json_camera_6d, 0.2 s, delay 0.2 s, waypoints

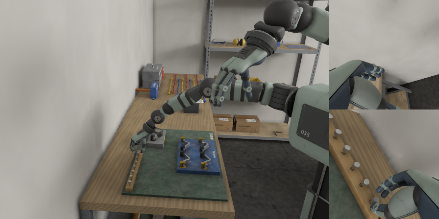R -130 208 1324, -2 93 37, -98 5 -18, 19, tips 12 24 105, 20 55 105, 6 55 105, -8 34 55. L 153 -29 604, -1 93 37, 90 -15 40, 81, tips 13 10 103, 18 -89 104, 3 -89 105, -11 -90 102. Base. Camera 1613, 2 -93 -38
{"right": {"position": [-0.130, 0.208, 1.324], "rotation": [0.186, 0.372, -0.909, -0.982, 0.050, -0.181], "gripper": 0.019, "thumb": [0.012, 0.024, 0.105], "index": [0.020, 0.055, 0.105], "middle": [0.006, 0.055, 0.105], "ring": [-0.008, 0.034, 0.055]}, "left": {"position": [0.153, -0.029, 0.604], "rotation": [-0.426, -0.344, 0.836, 0.904, -0.149, 0.400], "gripper": 0.081, "thumb": [0.013, 0.010, 0.103], "index": [0.018, -0.089, 0.104], "middle": [0.003, -0.089, 0.105], "ring": [-0.011, -0.090, 0.102]}, "base": [0.000, 0.000, 0.000]}

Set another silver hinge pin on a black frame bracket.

{"right": {"position": [-0.130, 0.215, 1.327], "rotation": [0.186, 0.372, -0.909, -0.982, 0.048, -0.182], "gripper": 0.004, "thumb": [0.012, 0.031, 0.105], "index": [0.020, 0.047, 0.105], "middle": [0.006, 0.049, 0.105], "ring": [-0.008, 0.034, 0.055]}, "left": {"position": [0.153, -0.029, 0.604], "rotation": [-0.426, -0.345, 0.836, 0.904, -0.148, 0.400], "gripper": 0.081, "thumb": [0.013, 0.010, 0.103], "index": [0.018, -0.089, 0.104], "middle": [0.003, -0.089, 0.105], "ring": [-0.011, -0.090, 0.102]}, "base": [0.000, 0.000, 0.001]}
